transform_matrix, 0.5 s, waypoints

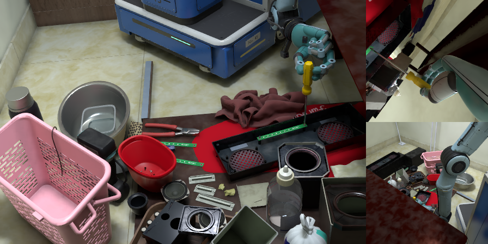R 377 596 227, 93 38 1, -38 93 -3, 16, tips 18 39 148, 28 73 149, 7 73 149, -12 52 66, -26 49 61. Camera 1322 1165 1002, -50 -58 -65, -70 71 -10
matrix: 0.022 -0.377 0.926 0.377 -0.028 0.926 0.377 0.596 -0.999 -0.034 0.010 0.227; gripper: 0.016; thumb: 0.018 0.039 0.148; index: 0.028 0.073 0.149; middle: 0.007 0.073 0.149; ring: -0.012 0.052 0.066; little: -0.026 0.049 0.061

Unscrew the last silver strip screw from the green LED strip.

matrix: 0.025 -0.450 0.892 0.377 -0.026 0.892 0.451 0.596 -0.999 -0.035 0.010 0.223; gripper: 0.002; thumb: 0.023 0.069 0.135; index: 0.026 0.056 0.142; middle: 0.006 0.059 0.142; little: -0.025 0.049 0.062
